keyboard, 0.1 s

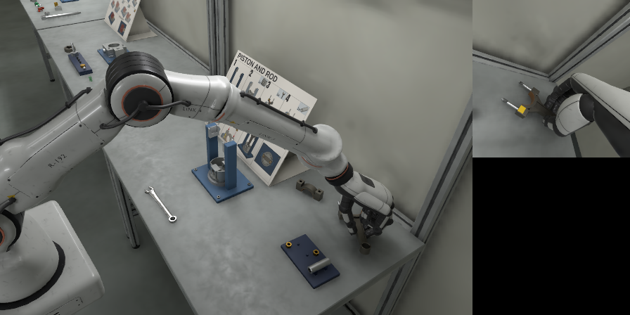R 327 740 643, 3 99 -12, 100 -4 -3, 14, tips 21 48 176, 34 85 178, 10 83 177, -14 60 80, -31 59 73. Base. Camera 778, 0 62 79, 100 0 0

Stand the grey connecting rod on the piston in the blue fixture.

> a3 r12 i1 l1 x14
